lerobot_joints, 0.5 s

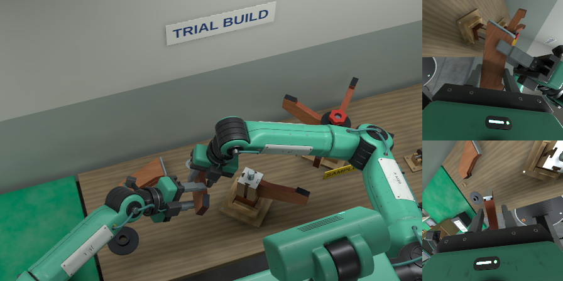R joints 74 17 -70 104 -106 88 102, 539 67 1046, 11 33 -94, -33 -88 -35, 42. L joints 63 60 -70 124 -74 38 65, 492 94 1058, 13 -87 -48, 22 -45 87, 49. Torso joints 672. Base. Camera -244 327 2368, 55 -20 -81, -32 -95 2
{"right_j1.pos": 73.9, "right_j2.pos": 17.1, "right_j3.pos": -69.7, "right_j4.pos": 104.1, "right_j5.pos": -106.0, "right_j6.pos": 88.3, "right_j7.pos": 102.0, "right_grip.pos": 38, "left_j1.pos": 62.6, "left_j2.pos": 60.0, "left_j3.pos": -69.8, "left_j4.pos": 124.0, "left_j5.pos": -73.9, "left_j6.pos": 38.1, "left_j7.pos": 64.6, "left_grip.pos": 45, "t1.pos": 671.8, "forward.pos": 0.0, "left.pos": 0.0, "turn_left.pos": 0.0}

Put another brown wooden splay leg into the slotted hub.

{"right_j1.pos": 72.7, "right_j2.pos": 16.4, "right_j3.pos": -70.9, "right_j4.pos": 103.2, "right_j5.pos": -108.2, "right_j6.pos": 86.6, "right_j7.pos": 102.1, "right_grip.pos": 0, "left_j1.pos": 62.5, "left_j2.pos": 60.0, "left_j3.pos": -69.8, "left_j4.pos": 124.1, "left_j5.pos": -73.9, "left_j6.pos": 38.0, "left_j7.pos": 64.5, "left_grip.pos": 36, "t1.pos": 671.9, "forward.pos": 0.0, "left.pos": -0.2, "turn_left.pos": 0.0}
